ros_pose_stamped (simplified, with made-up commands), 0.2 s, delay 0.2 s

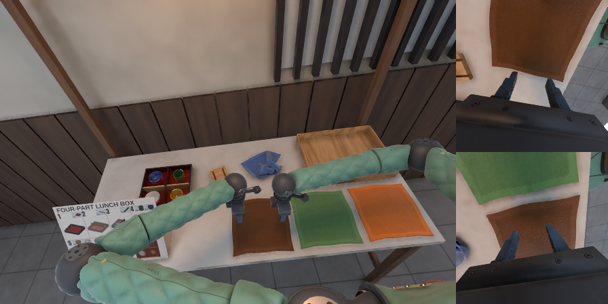R 554 197 897, 0 -1 -100, -100 -1 0, 56. L 552 375 932, -1 0 -100, -100 -1 1, 58. Base. Camera 46 353 1878, 67 4 -74, -6 -99 -10
right_pose: {position: {x: 0.5536, y: 0.1967, z: 0.8968}, orientation: {x: 0.709, y: -0.705, z: 0.001, w: 0.002}}
right_gripper: {position: 0.0564}
left_pose: {position: {x: 0.5516, y: 0.3752, z: 0.9322}, orientation: {x: 0.709, y: -0.705, z: -0.001, w: 0.004}}
left_gripper: {position: 0.0583}
base: {forward: 0.0000, left: 0.0000, turn_left: 0.000}

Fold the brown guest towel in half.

right_pose: {position: {x: 0.5528, y: 0.2032, z: 0.8380}, orientation: {x: 0.710, y: -0.704, z: 0.001, w: 0.002}}
left_pose: {position: {x: 0.5515, y: 0.3748, z: 0.8451}, orientation: {x: 0.710, y: -0.704, z: 0.000, w: 0.003}}
left_gripper: {position: 0.0553}
base: {forward: 0.0000, left: 0.0001, turn_left: 0.000}
